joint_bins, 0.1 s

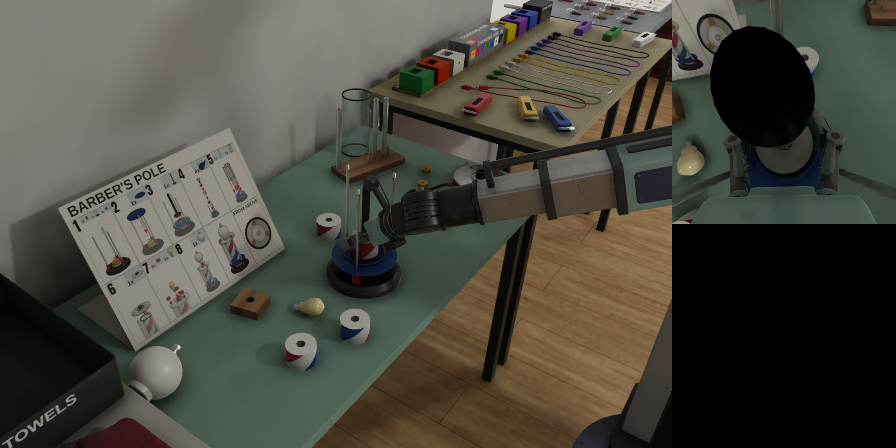R joints 63 71 92 92 -48 -40 68, 285 -713 89, -16 -74 -65, -98 21 0, 63. Torso joints 695. Base. Camera 1225 -81 893, -67 -49 -56, -59 80 0

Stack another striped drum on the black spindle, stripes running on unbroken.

128 132 126 126 132 125 123 169 128 128 128 128
